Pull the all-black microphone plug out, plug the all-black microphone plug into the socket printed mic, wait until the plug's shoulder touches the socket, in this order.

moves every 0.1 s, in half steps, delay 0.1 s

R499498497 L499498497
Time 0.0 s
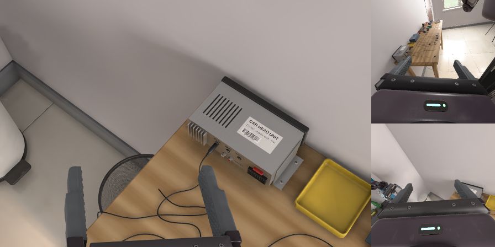C561 R487609294479524595595530513110e476643180 L384650331585528455448525418110e266599314

R498508504498504499500
R499526515495508497500
R499546527493514496500
R500566534489520494500 L498500499
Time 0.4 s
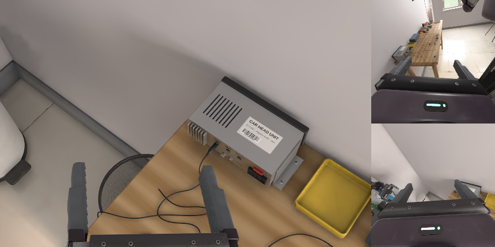C561 R487615298485528595596529507110e476643180 L384650331585528455448525418110e266599314

R502580539486524492500
R503592545486526492460
R505598546486528492460
R504600543484526492460
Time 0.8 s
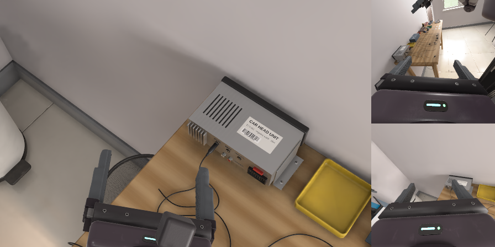C561 R488634308505538592596523485082e475643179 L384650331585528455448525418110e266600315

R504600543486526492460
R507600542486526492460
R511600540486524492465
R512600541488524493500
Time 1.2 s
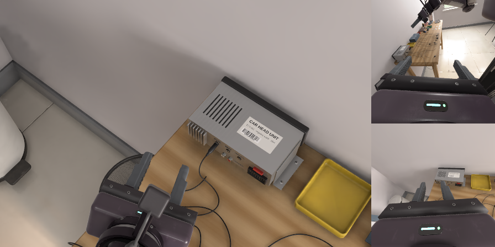C561 R490654317522546586593516467031e478643182 L384650331585528455448525418110e266600314

R512600541488524493500
R511598542488522493500
R515596544489520494500
R518596546489520494500
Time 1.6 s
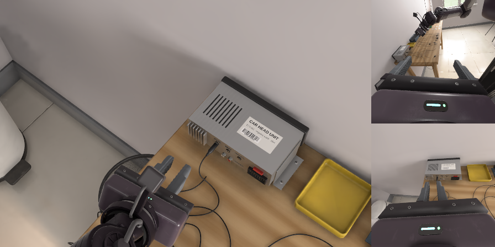C561 R493679328540554574586507449018e477654197 L384650331585528455448525418110e266599314

R524586544489518494500
R525572543491514495500
R524556536495510497500e487524559
R521538529496508498500e487518545
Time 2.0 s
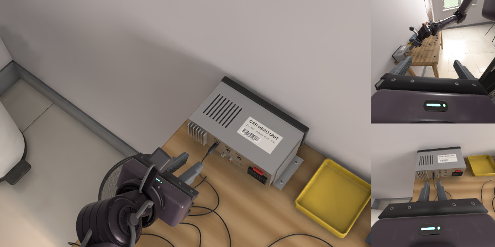C561 R498696338549557566580501439018e475660211 L384650331585528455448525418110e266599314

R516522520e492510532
R510510510
R505504503
hold
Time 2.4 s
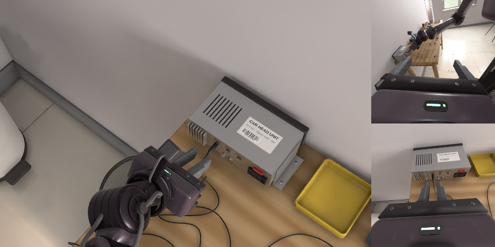C561 R501699341551558564578500438018e474661215 L384650331585528455448525418110e266599314

L499498497
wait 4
R502498496
hold
hold
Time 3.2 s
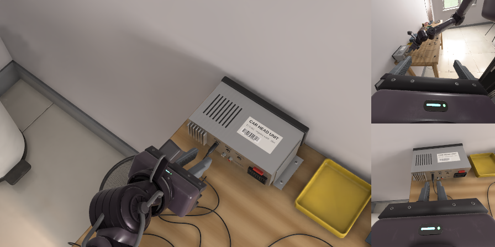C561 R501699341551558564578500438018e474661215 L384650331585528455448525418110e266599314

hold
R505502503
R510506510501500498500
R516510517
R516514520
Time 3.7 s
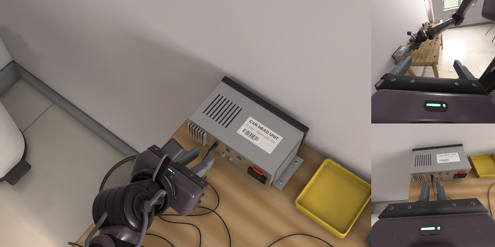C561 R502701343551557564578500438018e474662218 L384650331585528455448525418110e266599314

R515514519
R513512514
R509508509
R505504503
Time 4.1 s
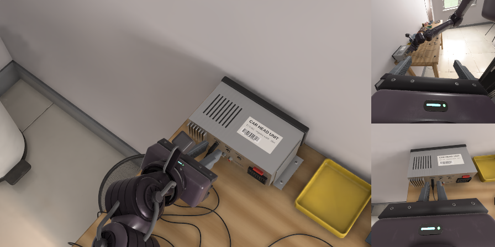C561 R506704347551557564578500438018e473662222 L384650331585528455448525418110e266599314

R503500499
hold
R501498498500500500482
hold
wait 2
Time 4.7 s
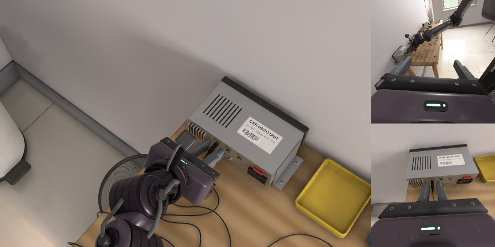C561 R506704347551557564578500438018e473662222 L384650331585528455448525418110e266599314

hold
hold
hold
R499500493
R496500491
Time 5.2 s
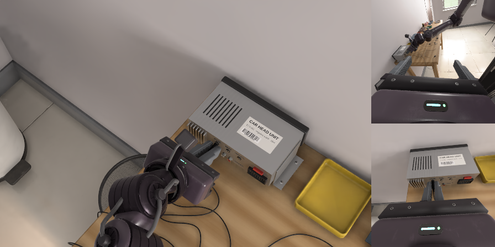C561 R506704348551557564579500438007e473662222 L384650331585528455448525418110e266599314

R492500485
R486500479
R485500476
R485500476
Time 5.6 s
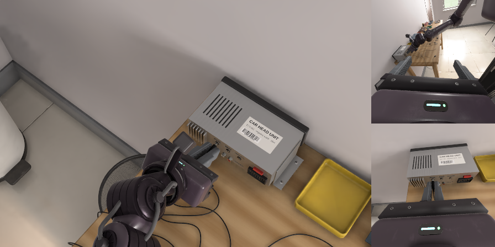C561 R505704346551557565579500438007e473662219 L384650332585528455448525418110e266599314

R495498484
R502498488
R509500487
R515500485
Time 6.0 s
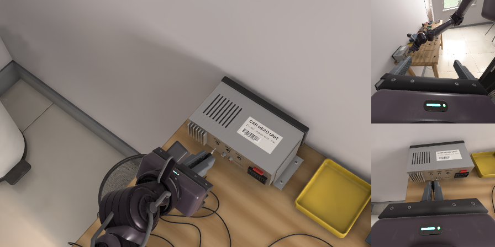C561 R504704342551557564578500438007e474661216 L384650331585528455448525418110e266599314

R516498488
R515498490
R514498494
R512500499
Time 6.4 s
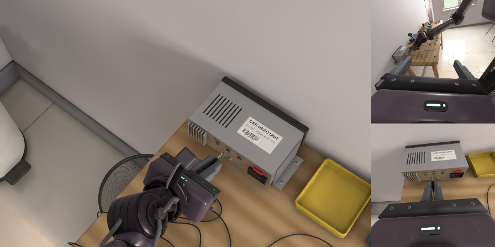C561 R507704340551557564578500438007e475660215 L384650331585528455448525418110e266599314

hold
hold
hold
hold
hold
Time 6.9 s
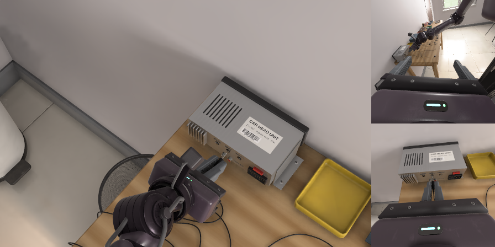C561 R508704340551557564578500438007e475660215 L384650331585528455448525418110e266599314

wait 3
R500498500
R502498501
R503498504e494506508
R504498505
R505498503
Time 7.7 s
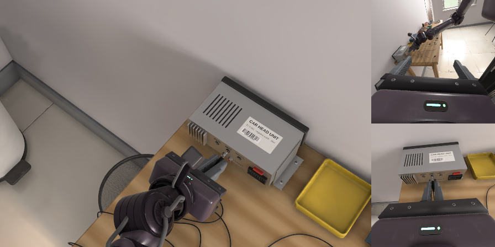C561 R509704341551557564579500438007e474661216 L384650331585528455448525418110e266599314

R506498506
R508500506
R509500509
R510498510
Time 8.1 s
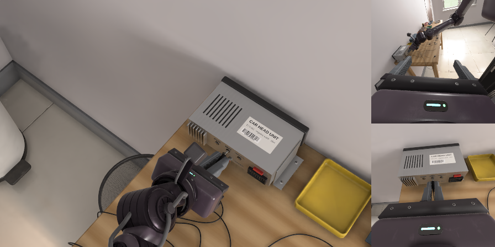C561 R510704343551557564579500438007e474661217 L384650331585528455448525418110e266599314

R510498510
R512500511
R510500510
R510498507
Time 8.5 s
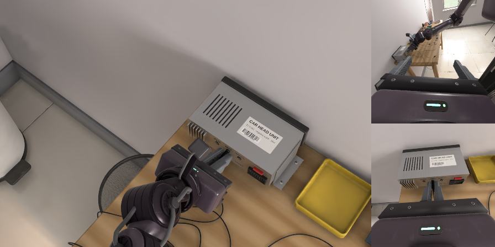C561 R511704344551558564578500438007e474661219 L384650331585528455448525418110e266600314

hold
hold
R507498504
R504498500
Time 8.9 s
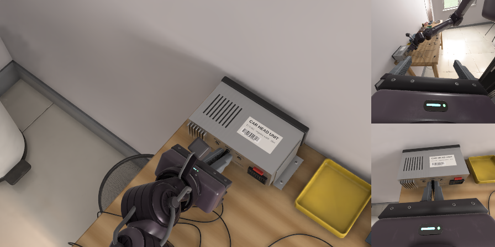C561 R511704344551558564578500438007e474661219 L384650331585528455448525418110e266600314

R503498499
hold
hold
R502498501501500498514
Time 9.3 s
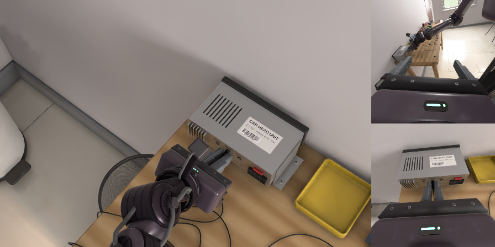C561 R511704344551557564578500438007e474661219 L384650331585528455448525418110e266600314

R502498501501500498511
R502498501502500501500
R503500499
R500498496
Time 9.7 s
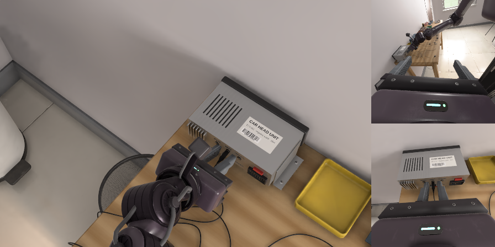C561 R511704345551557564578500438019e474661219 L384650332585528455448525418110e266599314

R496494491
R491488486500500500540
R484480478500500500540
R477472472500500500540
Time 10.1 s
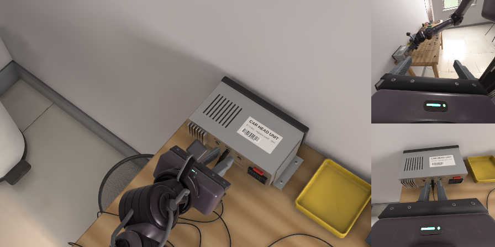C561 R510702343551557564578500438018e475661218 L384650331585528455448525418110e266599314

R471464462500500500540
R467452455500500500540e502490458
R465446452500500500540e503488456
R463446451500500500540e507484458
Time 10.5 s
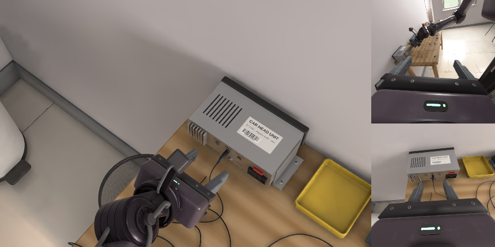C561 R502692333551557564578500438065e476658206 L384650331585528455448525418110e266599314

R466454457500500500540e505486464
R473462465500500500530e504488475
R484474478e503492486
R491486486e501496494
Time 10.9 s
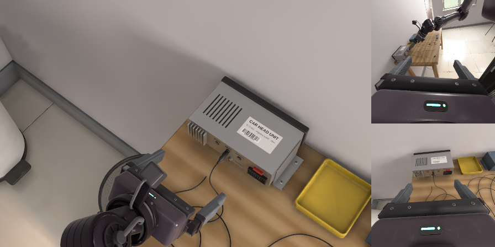C561 R496684325551557564578500438110e477655199 L384650331585528455448525418110e266599314

hold
hold
hold
hold
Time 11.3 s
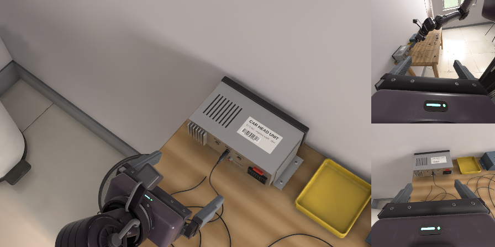C561 R496683325551557564578500438110e477655199 L384650331585528455448525418110e266599314

hold
hold
hold
hold
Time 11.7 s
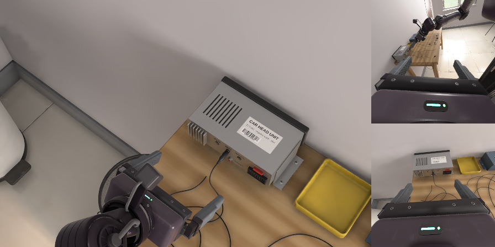C561 R496683325551557564578500438110e477655199 L384650331585528455448525418110e266599314

hold
hold
hold
hold
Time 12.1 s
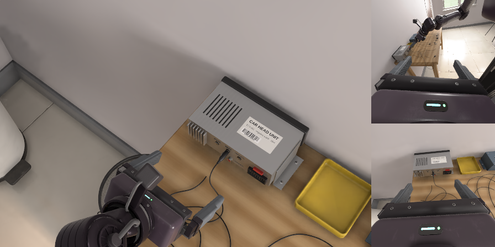C561 R496683325551557564578500438110e477655199 L384650331585528455448525418110e266599314

hold
hold
hold
hold
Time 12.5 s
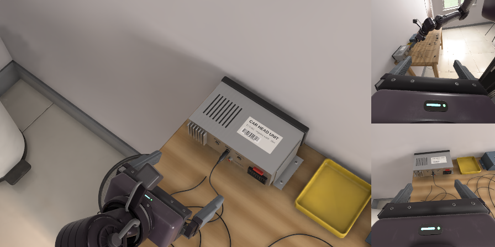C561 R496683325551557564578500438110e477655199 L384650331585528455448525418110e266599314

done
